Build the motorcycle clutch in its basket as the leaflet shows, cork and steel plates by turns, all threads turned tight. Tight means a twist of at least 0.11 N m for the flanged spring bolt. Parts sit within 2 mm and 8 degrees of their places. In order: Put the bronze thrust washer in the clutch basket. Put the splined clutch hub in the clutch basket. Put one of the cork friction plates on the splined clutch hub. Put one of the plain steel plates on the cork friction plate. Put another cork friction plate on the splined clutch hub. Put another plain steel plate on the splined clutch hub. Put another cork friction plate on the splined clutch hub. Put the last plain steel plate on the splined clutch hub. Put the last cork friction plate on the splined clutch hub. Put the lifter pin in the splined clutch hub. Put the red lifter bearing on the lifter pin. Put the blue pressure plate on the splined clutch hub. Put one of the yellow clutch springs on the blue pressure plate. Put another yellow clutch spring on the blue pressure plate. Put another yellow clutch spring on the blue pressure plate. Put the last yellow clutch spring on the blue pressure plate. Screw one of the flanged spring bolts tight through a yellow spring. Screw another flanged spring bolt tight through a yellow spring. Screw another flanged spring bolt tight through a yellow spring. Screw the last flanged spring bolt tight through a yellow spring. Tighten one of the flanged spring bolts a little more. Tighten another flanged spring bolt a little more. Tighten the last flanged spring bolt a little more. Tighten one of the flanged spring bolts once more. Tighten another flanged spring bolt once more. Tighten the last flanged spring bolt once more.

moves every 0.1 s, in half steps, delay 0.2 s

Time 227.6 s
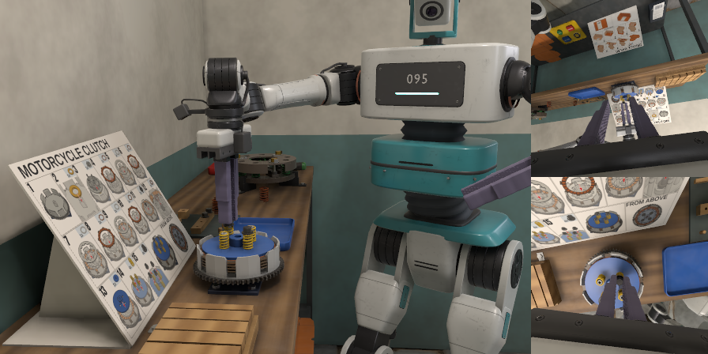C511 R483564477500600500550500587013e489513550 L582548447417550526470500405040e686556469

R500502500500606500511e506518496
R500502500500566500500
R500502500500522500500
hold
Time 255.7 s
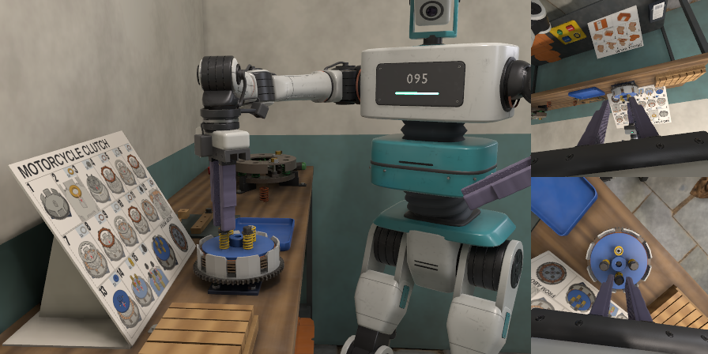C511 R482564466500600500548500412016e495505539 L582548447417550526470500405040e686556469

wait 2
R500500500500548500500
R500500500500596500500
R500500500498612499500
R500500500498612499500e499512502
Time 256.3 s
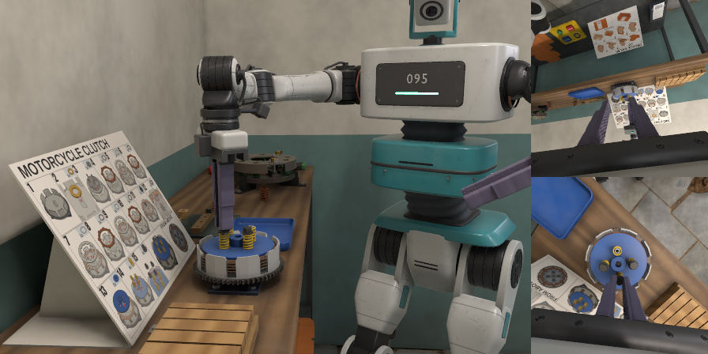C511 R482564466500600500534500406013e496505539 L582548447417550526470500405040e686556469

R500500500500612500500
R502500501500614500500
R502500501500614500500
R502500501500614500500
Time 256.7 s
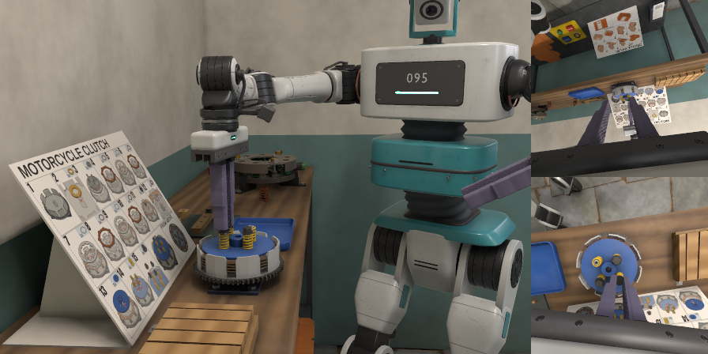C511 R482564466500600500461500408013e496507539 L582548447417550526470500405040e686556469

R502500501500614500500
R502500501500612500500
R502500501500612500500
R502500501500614500500
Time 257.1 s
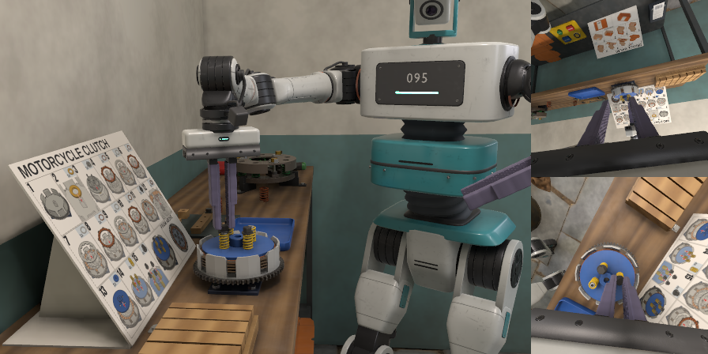C511 R482564466500600500402500482013e496507539 L582548447417550526470500405040e686556469

R502500501500614500500
R502500501500612500500
R502500501500612500500
R502500501500614500500
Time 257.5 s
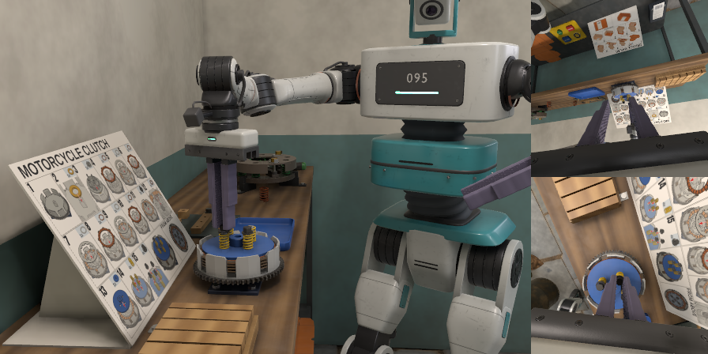C511 R482564466500600500416500555013e496508539 L582548447417550526470500405040e686556469

R502500501500614500500
R502500501500612500500
R502500501500612500500
R502502501500614500500e503514497
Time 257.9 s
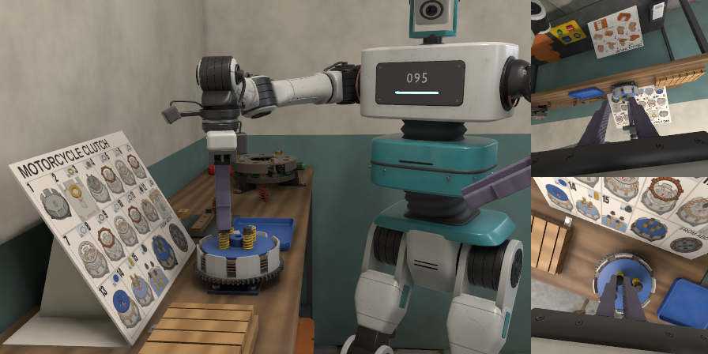C511 R482564466500600500499500600013e496509539 L582548447417550526470500405040e686556469

R500502500500614500500
R502500501501614498500
R502500501501614498500
R502500501500604500511
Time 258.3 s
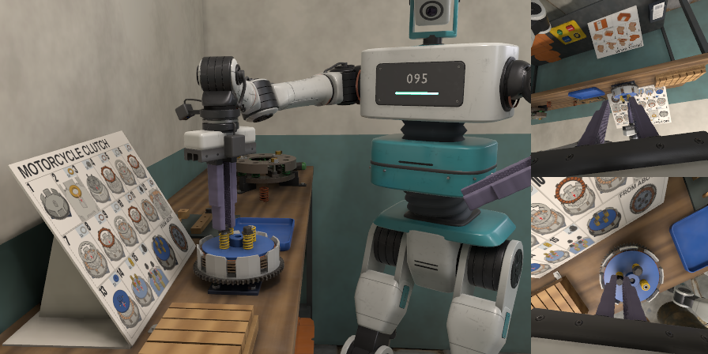C511 R482564466500600500576501565013e497511539 L582548447417550526470500405040e686556469

R502500501500564500500
R500500500501522498500
hold
R500500500500500500500
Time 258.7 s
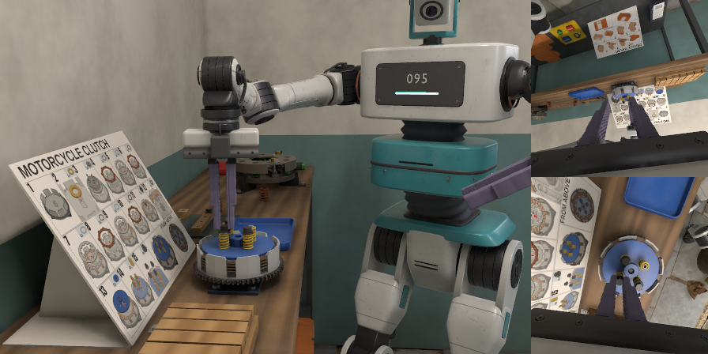C511 R482564466499600500600501500021e497512538 L582548447417550526470500405040e686556469

R500500500
hold
hold
hold
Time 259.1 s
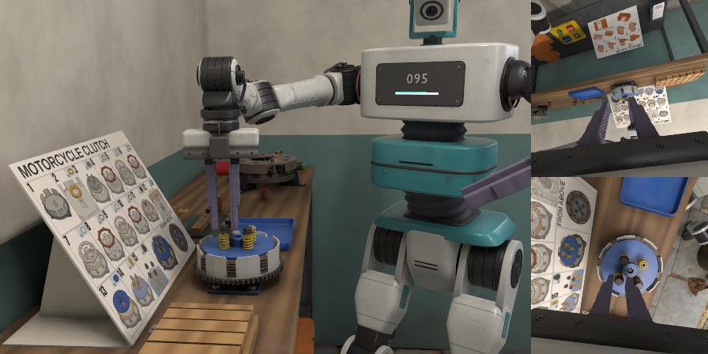C511 R482564466500600500600500498024e497512538 L582548447417550526470500405040e686556469

R500498500500452500500
R500496500500402500500
R500496500500388500500
R500500500500388500500
R498500499500386500500
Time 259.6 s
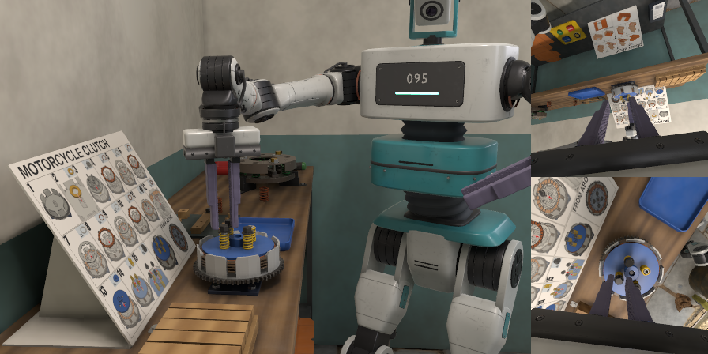C511 R482564466500600500594500535024e497511538 L582548447417550526470500405040e686556469

R500500500500386500500
R500500500500386500500
R500500500500386500500
R500500500500388500500
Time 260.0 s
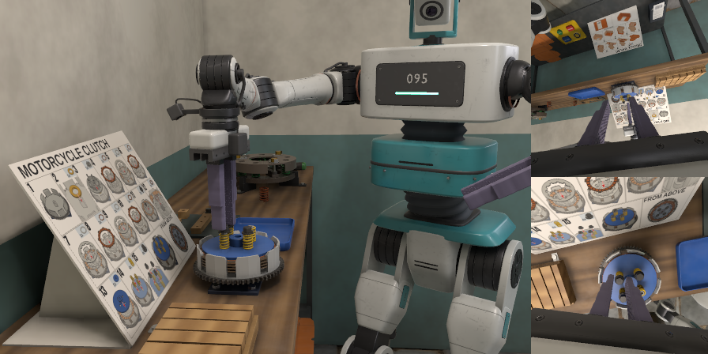C511 R482564466500600500534500594024e496510539 L582548447417550526470500405040e686556469

R500500500500388500500
R500500500500386500500
R500500500500386500500
R500500500500388500500
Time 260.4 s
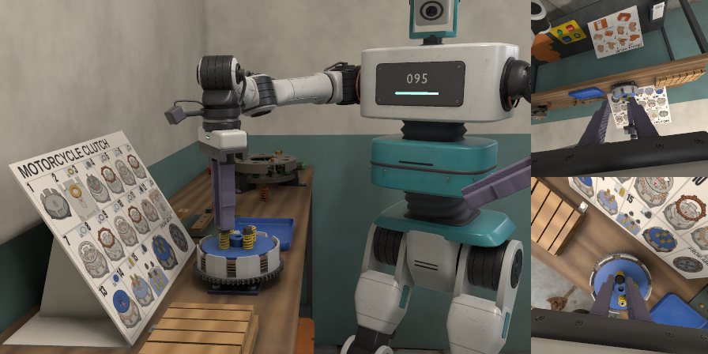C511 R482564466500600500450500587024e496508539 L582548447417550526470500405040e686556469

R500500500500388500500
R500500500501386498500
R500500500501386498500
R500500500500386500500e500504500
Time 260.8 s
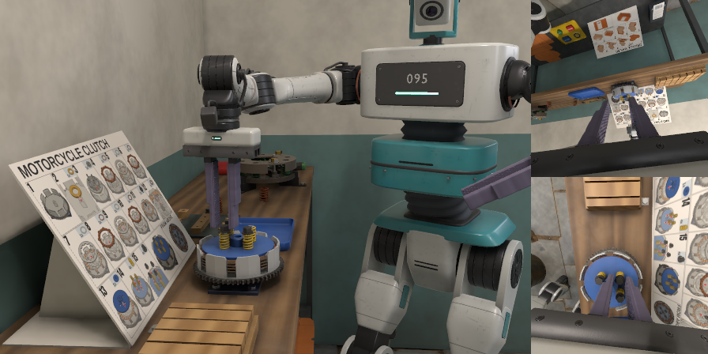C511 R482564466499600500402499518024e496507539 L582548447417550526470500405040e686556469

R500500500500386500500
R500500500500388500500
R500500500500388500500
R500500500500386500500
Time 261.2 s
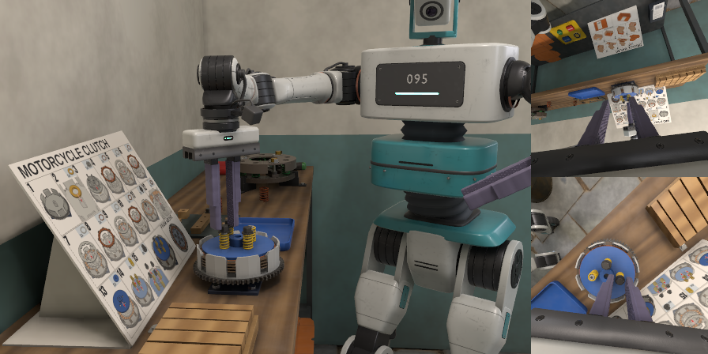C511 R482564466500600500424500435024e496507539 L582548447417550526470500405040e686556469

R500502500500386500500
R500502500500388500500
R500502500500396500476
R500502500500434500500
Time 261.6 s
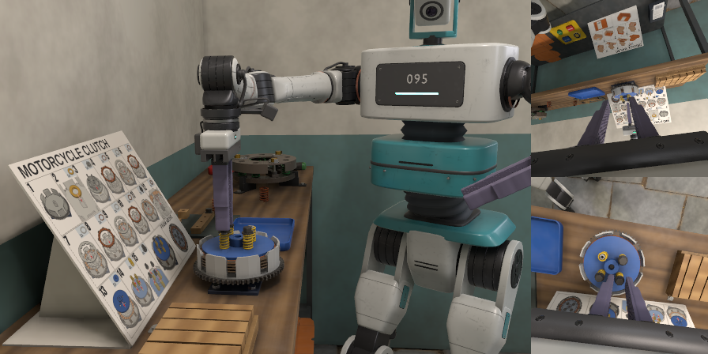C511 R482564466500600500489500401024e495506540 L582548447417550526470500405040e686556469

hold
hold
hold
hold
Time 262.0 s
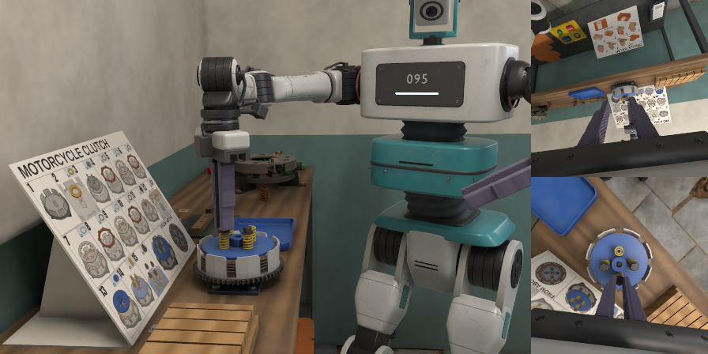C511 R482564466500600499549500413013e495506540 L582548447417550526470500405040e686556469

hold
hold
R500500500500548500500
R500500500501596498500
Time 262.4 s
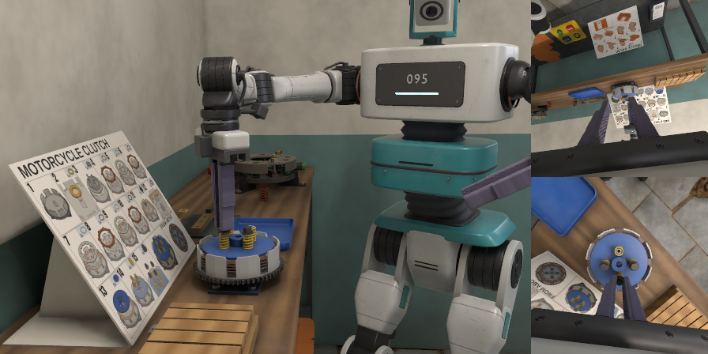C511 R482564466500600500548500412013e495506540 L582548447417550526470500405040e686556469

R500500500501612498500
R500500500500612500500
R500500500500612500500
R500500500500614500500
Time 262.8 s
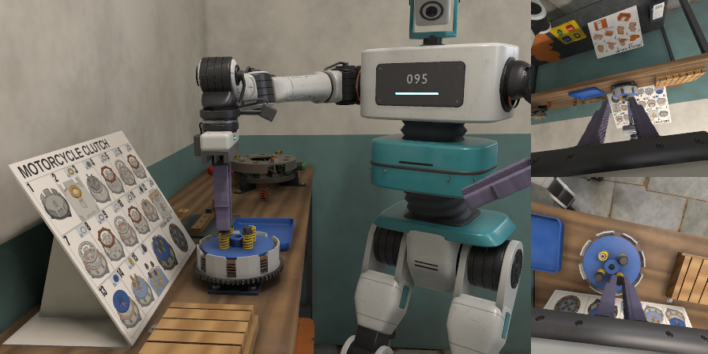C511 R482564466500600500482500402013e495506540 L582548447417550526470500405040e686556469

R500500500500614500500
R500500500500614500500
R500500500500612500500e503512499
R502500501500612500500
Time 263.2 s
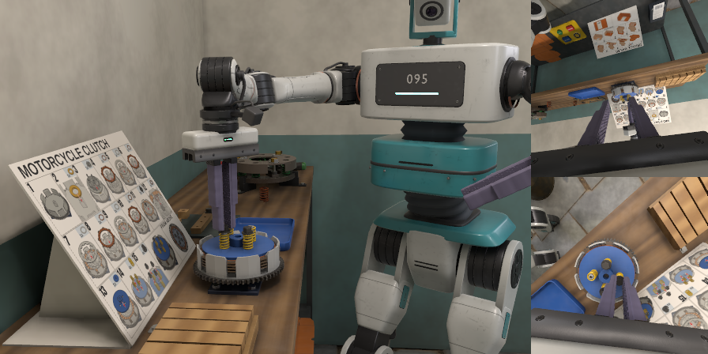C511 R482564466500600500413500451013e495506539 L582548447417550526470500405040e686556469

R502500501500614500500
R502500501500614500500
R502500501500614500500
R502500501500612500500
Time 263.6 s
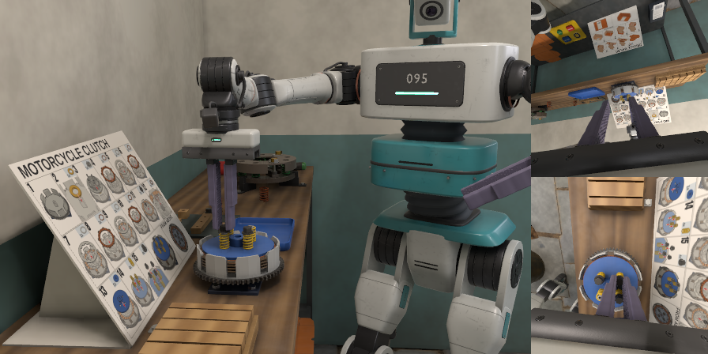C511 R482564466500600500406500535013e496508539 L582548447417550526470500405040e686556469

R502500501500612500500
R502500501501614498500
R502500501501614498500
R502500501500612500500
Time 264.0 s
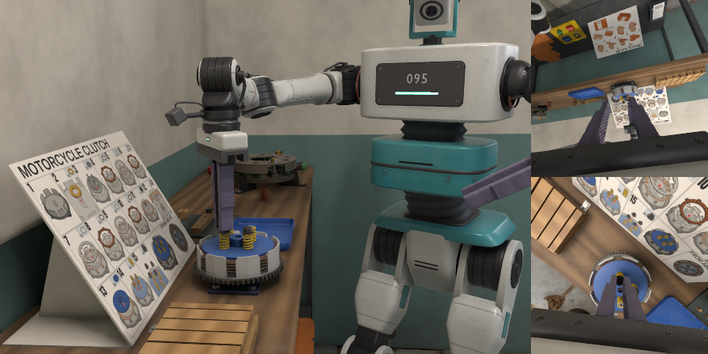C511 R482564466500600500466500594013e496509539 L582548447417550526470500405040e686556469

R502500501500612500500
R502500501500614500500
R503500499500614500500
R503500499500612500500
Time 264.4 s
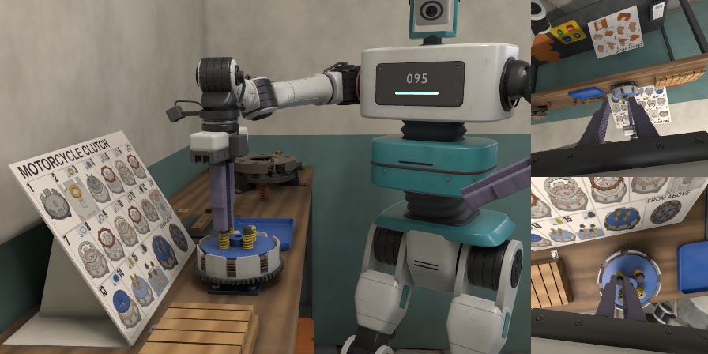C511 R482564466500600500550500586013e496510539 L582548447417550526470500405040e686556469

R503500499500612500500
R503500499500606500511e506514496
R501500498500566500500
hold
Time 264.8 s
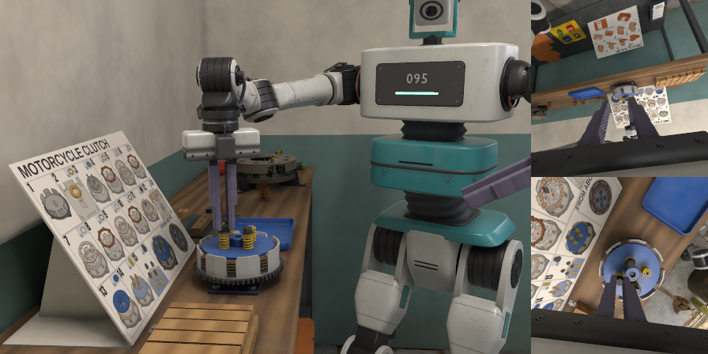C511 R482564466500600500598500518013e497511538 L582548447417550526470500405040e686556469

hold
R499500502500500500500
hold
hold
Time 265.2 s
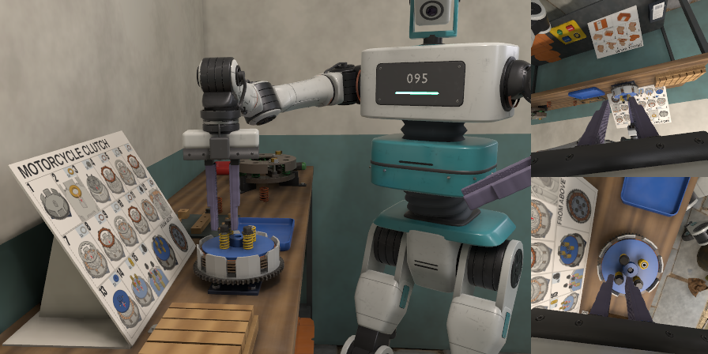C511 R482564466500600500600500499024e498513538 L582548447417550526470500405040e686556469

hold
R498498499500452500500
R498496499500402500500
R500496500500388500500
R500500500500388500500
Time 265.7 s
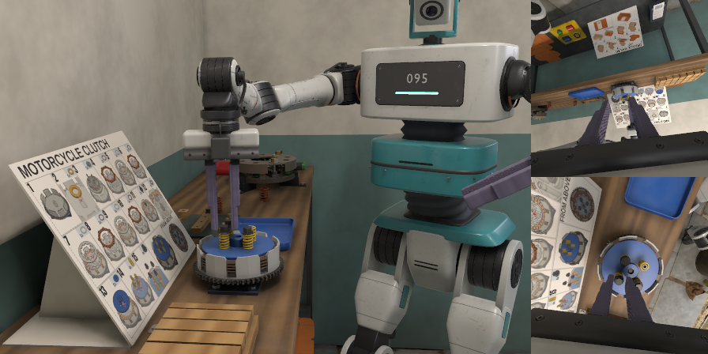C511 R482564466500600500599500514024e497512538 L582548447417550526470500405040e686556469

R500500500500386500500
R500500500500386500500
R500500500500386500500
R500500500500388500500
